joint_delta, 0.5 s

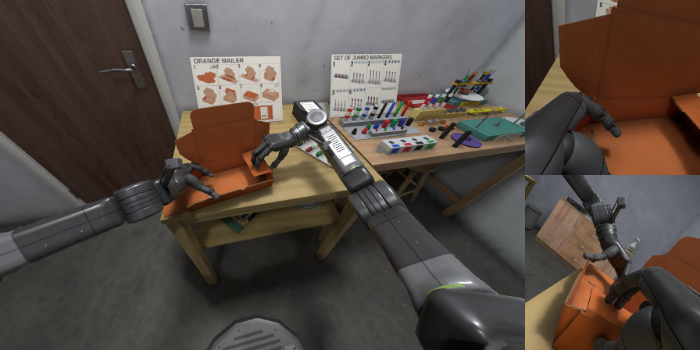R joints 72 24 -35 51 112 -96 -79, 579 -126 866, -10 51 -85, -17 84 52, 45, tips 15 17 124, 24 76 125, 6 78 125, -10 40 66, -21 40 59. L joints 80 46 -83 114 27 -47 118, 563 52 848, 22 -71 -67, -97 -25 -5, 96, tips 29 38 104, 21 -65 126, 3 -131 120, -15 -131 110, -36 -119 90. Torso joints 183. Base. Head -12 36. Camera 158 -18 1267, 68 -17 -71, -21 -98 3

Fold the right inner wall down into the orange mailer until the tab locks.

R502499499496499499499480t500507499i499496499m500496499r500500494l501501496 L480495499497453494512500t486498502i500499500m501510505r500502502l500500500 B500500500 E500500
